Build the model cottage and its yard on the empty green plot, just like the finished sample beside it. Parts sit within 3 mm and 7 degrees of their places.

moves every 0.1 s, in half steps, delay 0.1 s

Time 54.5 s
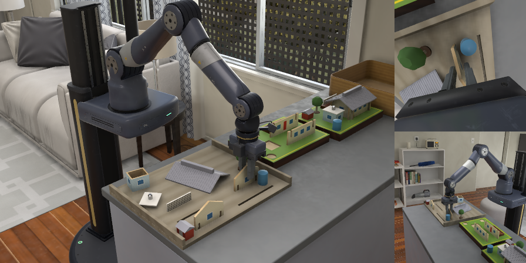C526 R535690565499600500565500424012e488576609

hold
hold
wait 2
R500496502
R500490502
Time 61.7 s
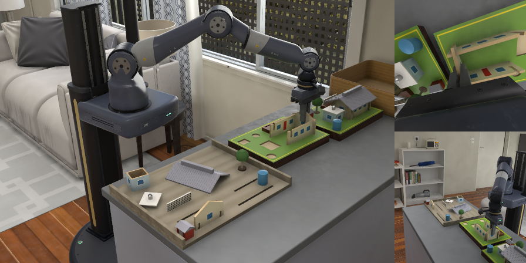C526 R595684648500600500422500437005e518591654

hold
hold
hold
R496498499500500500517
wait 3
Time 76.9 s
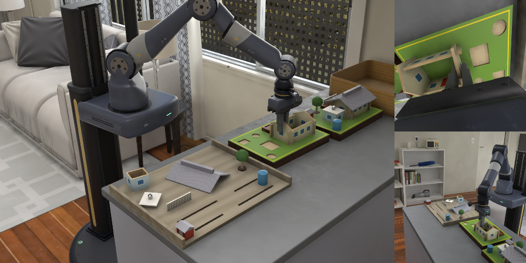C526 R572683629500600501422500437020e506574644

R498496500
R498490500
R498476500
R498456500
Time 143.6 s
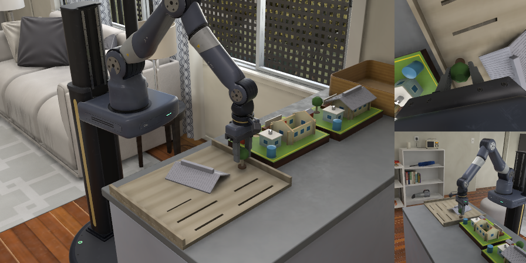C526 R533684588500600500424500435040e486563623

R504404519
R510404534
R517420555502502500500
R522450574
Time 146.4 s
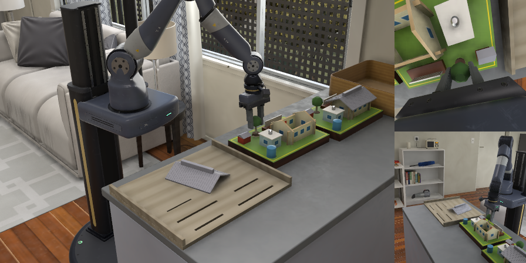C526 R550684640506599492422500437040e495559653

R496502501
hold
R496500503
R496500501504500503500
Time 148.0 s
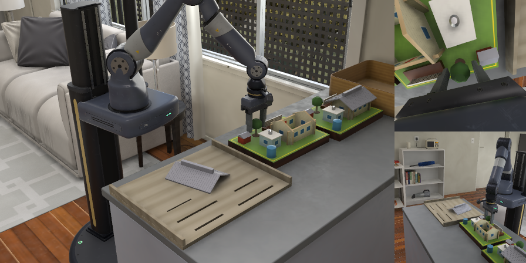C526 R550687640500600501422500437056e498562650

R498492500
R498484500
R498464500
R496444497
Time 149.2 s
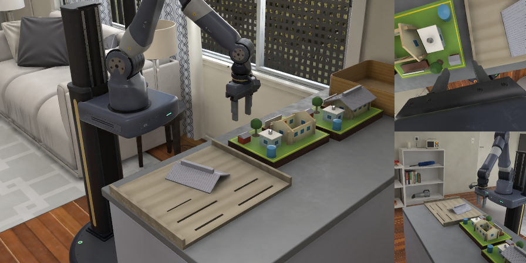C526 R532667618501600501430501429056e476548642

R426502417500488502500
R424504417500488500500
R426508419498488500500
R428512420498488500500
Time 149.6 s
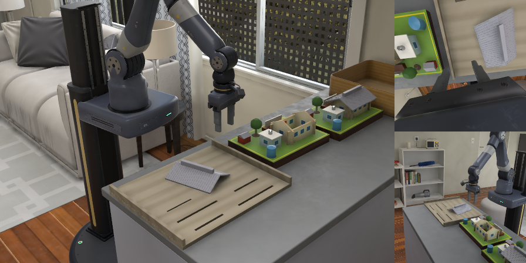C526 R516668600501600500437501423056e469547634

R432524422500488500500
R433536426500490500500
R446546440498492500500
R460550456498494502500
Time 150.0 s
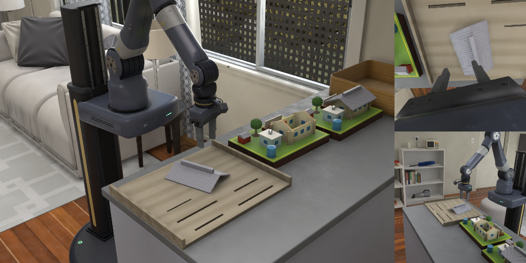C526 R501674583501600501443501418056e466551623

R473542472500496502500
R484530482
R493516491
R498506500498500500500
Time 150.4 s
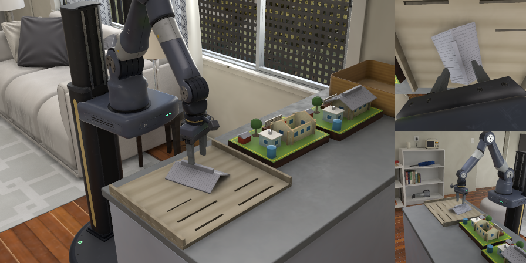C526 R496682577500600501445501416056e467555616

R498500502
hold
R500500500500500500472
R500510502
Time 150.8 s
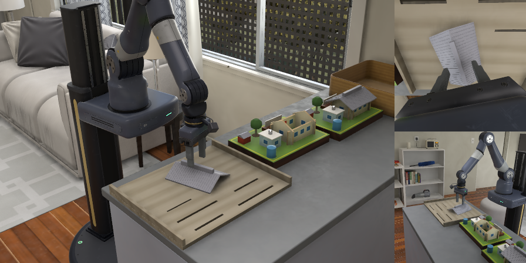C526 R496683577500600500445500416056e467555616

R500522502
R500526502
R500522500
R500516502
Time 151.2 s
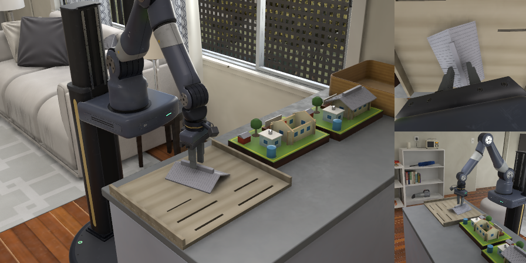C526 R497687578500600500445500416028e469558614

R500510502
hold
R498502500
R498500500
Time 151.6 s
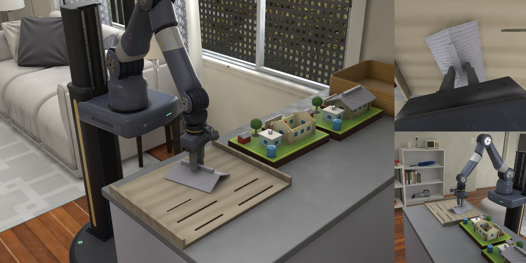C526 R497689578500600500445500416028e470559613

hold
R500498502500500500472
hold
hold
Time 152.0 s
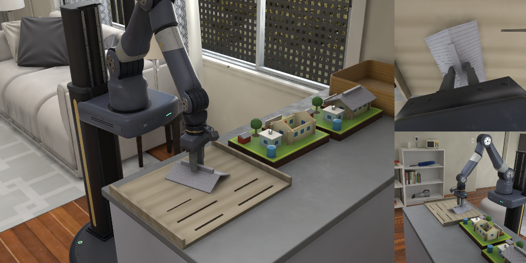C526 R497689578500600500445500416020e470559613

R498500500
hold
hold
R498496500
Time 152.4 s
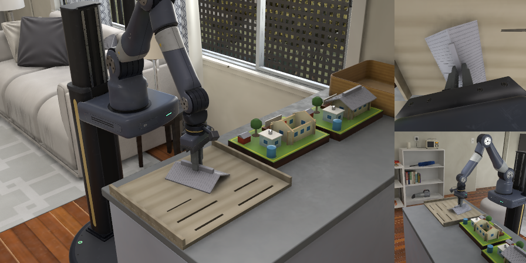C526 R497689578500600500445500416011e470559613

R498476500
R500450502500498500500
R505424507500490500500
R513410510500480500500
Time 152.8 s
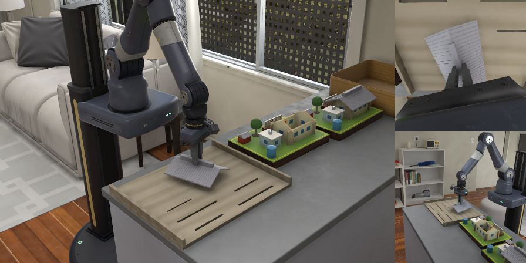C526 R497680578500600500448500414011e467553618

R530408520500476500500
R546420532500474500500
R561438543500470500500
R572458550500468500500
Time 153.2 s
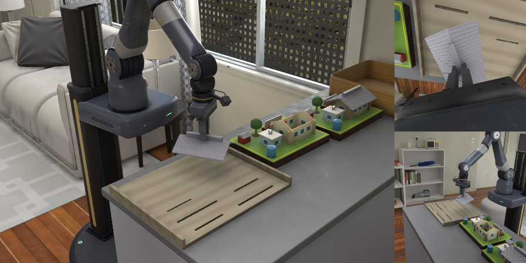C526 R507662585500600500467500406011e464546630

R581476557500468500500
R585488558500466500500
R583494558500466498500
R579496557502466498500
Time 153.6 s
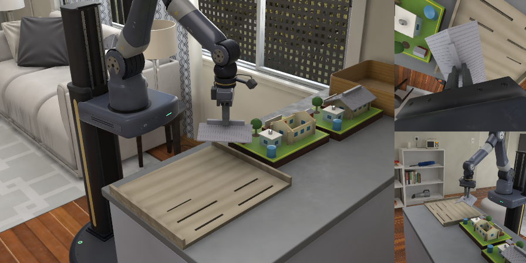C526 R525659597500600499492499400011e471547636

R579498557502464500500
R581498555500464500500
R581500555500466498500
R581500557500466498500
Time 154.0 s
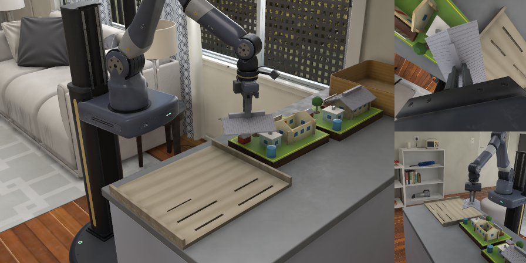C526 R543659610500600500519500402011e481551640

R583500558500466498500
R583500560500466498500
R581502557500468500500
R579502555500470500500
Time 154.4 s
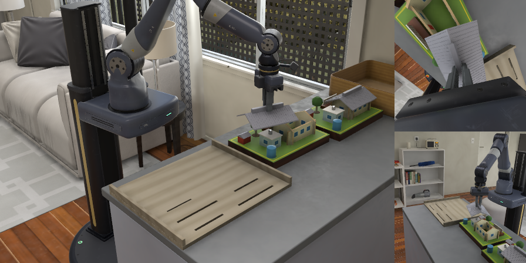C526 R561659623500600499543500410011e492558645

R581502555500472498500
R576502553500476498500
R566506547502480498500
R553510539502484498500
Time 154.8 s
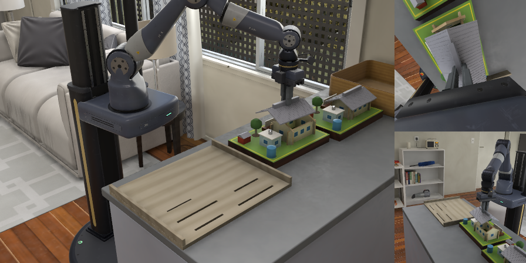C526 R579660635500600500560500420011e502567649

R533518525500490498500
R513522510
R504514503
R500502500500500500500
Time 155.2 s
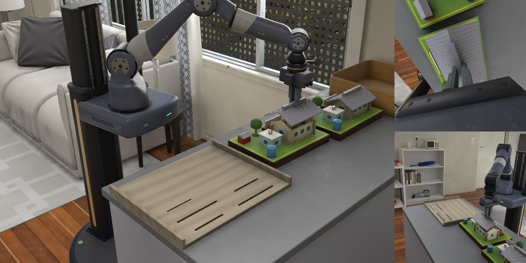C526 R584665639501600500563500422011e507572651

hold
hold
R496498499
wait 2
R494496499
hold
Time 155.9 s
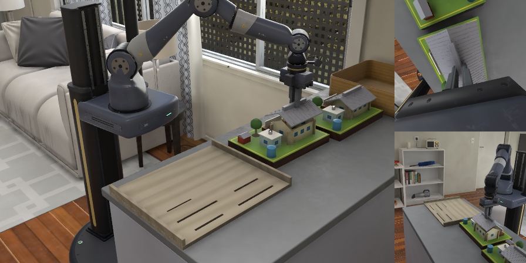C526 R584665639500600500563500423011e506572651

hold
hold
R500512500
R500524500502500500500
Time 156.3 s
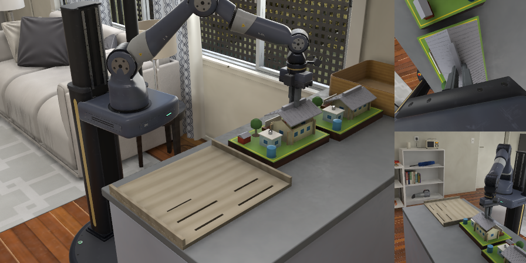C526 R583666638500600500563500423011e507573650

R500524500
R498518500
R496516501
R498514500
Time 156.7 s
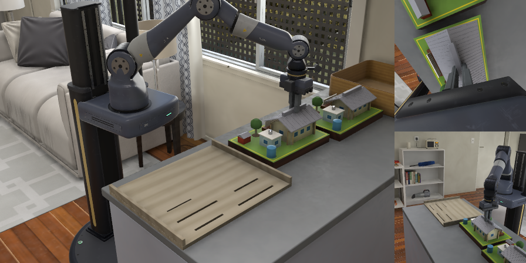C526 R584671639500600501563501423011e508575650

R498510500
R498508500
R496506499
R496504499
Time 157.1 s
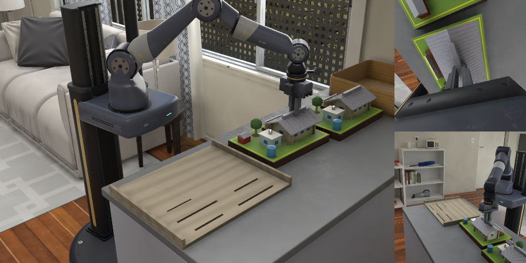C526 R584673639500600501563500423011e509576650

hold
hold
R498498500500500500500
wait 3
R496498499500500500539
hold
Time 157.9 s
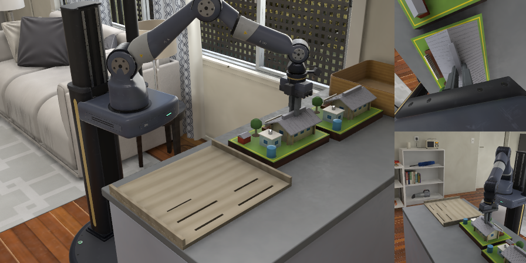C526 R584673639500600500563500423011e509576650

hold
R498498500
hold
hold
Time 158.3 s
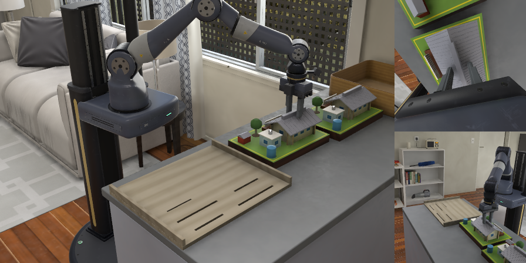C526 R584673638500600500563500423045e509576650

hold
hold
R498494500
R498482500
R494466501
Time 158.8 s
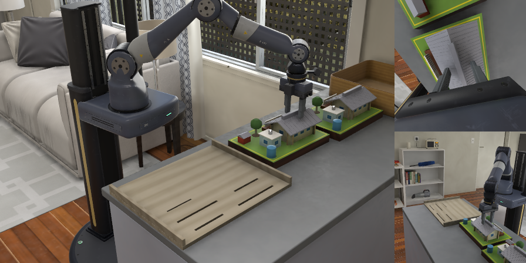C526 R584672638500600500563501423050e509576650

R483450504
R469438506
R453432508
R444434509
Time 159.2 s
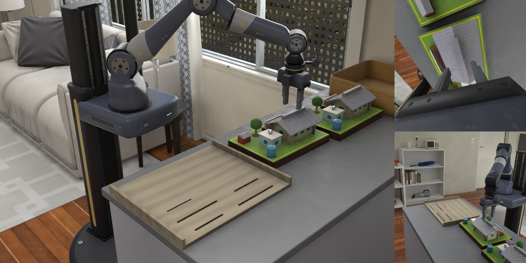C526 R579661639500600500563500423050e502566651

R446440509
R455450506
R463460505
R471472504
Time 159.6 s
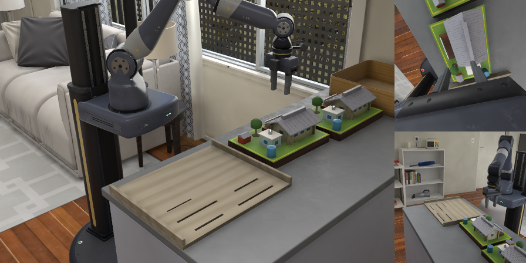C526 R569649641500600500563500423050e492556653

hold
hold
hold
hold
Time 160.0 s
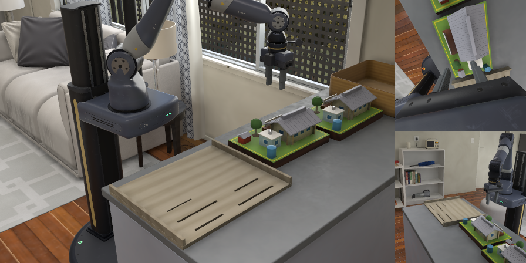C526 R566647642500600500563500423050e490555653

hold
hold
hold
hold
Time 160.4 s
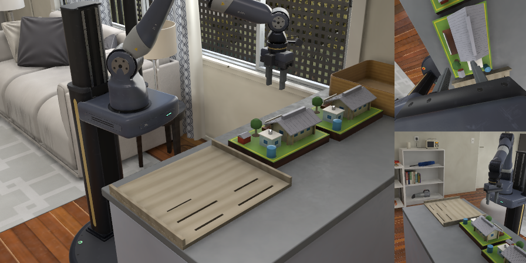C526 R566647642500600500563500423050e490555653

hold
hold
hold
hold
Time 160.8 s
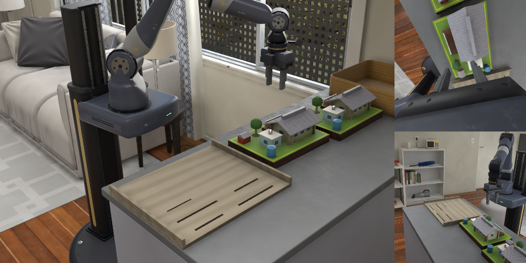C526 R566647642500600500563500423050e490555653

done
